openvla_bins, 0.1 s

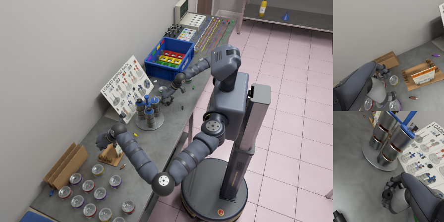R 11 -56 1791, 4 67 74, -95 26 -19, 24, tips 15 27 124, 24 65 125, 5 68 125, -10 40 60, -21 40 54. L -301 180 1279, 6 59 80, 98 12 -17, 42, tips 15 -18 124, 23 -75 125, 6 -76 125, -10 -40 66, -21 -39 59. Base. Camera 1305, -4 -67 -74

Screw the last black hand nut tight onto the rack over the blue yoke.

128 127 127 128 128 128 24 128 128 128 128 128 128 128 128 128 128 129 127 128 129 127 128 128 128 128 128 128 112 128 128 128 128 128 128 128 128 128 128 128 128 128 128 128 128 128 128
